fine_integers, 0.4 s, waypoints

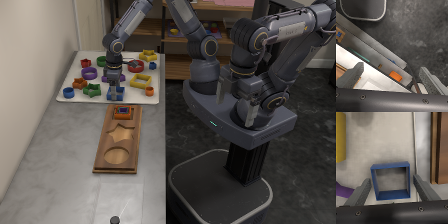R 452 -285 32, 0 0 -100, 58 81 0, 83. L 372 327 291, 0 0 -100, 0 100 0, 110. Base. Camera 953 841 833, -46 -66 -60, -84 54 4
45187,-28513,3151,9578,29894,40,8304,37182,32702,29139,0,-31398,-10,11000,0,0,0

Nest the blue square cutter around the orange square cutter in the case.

45211,-28491,3193,9583,29915,-29,6304,37186,32692,29141,0,-31407,-11,11000,-2,-7,6
